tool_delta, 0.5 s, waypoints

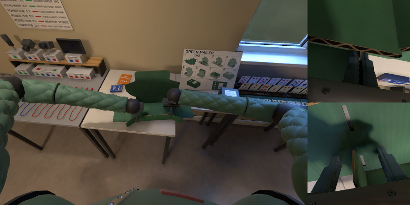R 113 737 574, -2 94 35, -100 0 -5, 60. L -122 718 561, -3 79 61, -100 0 -5, 2. Base. Head 0 50. Camera 754, 0 77 64, 100 0 0

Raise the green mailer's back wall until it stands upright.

R469499518500501501499 L471500528501503500498 B500500500
